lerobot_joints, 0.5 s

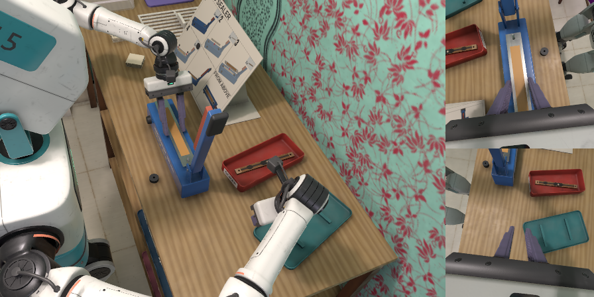R joints 104 42 -94 78 -63 84 -54, 539 -177 164, 0 38 -93, 100 0 0, 29. L joints 105 63 -104 107 -68 72 -48, 439 222 88, 1 -38 -93, -100 -4 0, 41. Torso joints 301. Base. Camera 183 -594 1028, 30 57 -76, 93 -36 10
{"right_j1.pos": 103.8, "right_j2.pos": 41.9, "right_j3.pos": -94.0, "right_j4.pos": 77.8, "right_j5.pos": -63.3, "right_j6.pos": 84.1, "right_j7.pos": -53.9, "right_grip.pos": 23, "left_j1.pos": 104.7, "left_j2.pos": 63.3, "left_j3.pos": -104.3, "left_j4.pos": 107.3, "left_j5.pos": -67.8, "left_j6.pos": 71.7, "left_j7.pos": -47.9, "left_grip.pos": 32, "t1.pos": 301.1, "forward.pos": 0.0, "left.pos": 0.0, "turn_left.pos": 0.0}

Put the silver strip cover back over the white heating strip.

{"right_j1.pos": 103.8, "right_j2.pos": 41.9, "right_j3.pos": -94.0, "right_j4.pos": 77.8, "right_j5.pos": -63.3, "right_j6.pos": 84.1, "right_j7.pos": -53.9, "right_grip.pos": 23, "left_j1.pos": 104.8, "left_j2.pos": 63.3, "left_j3.pos": -104.2, "left_j4.pos": 107.3, "left_j5.pos": -67.7, "left_j6.pos": 71.8, "left_j7.pos": -47.8, "left_grip.pos": 42, "t1.pos": 301.1, "forward.pos": 0.1, "left.pos": 0.0, "turn_left.pos": 0.0}
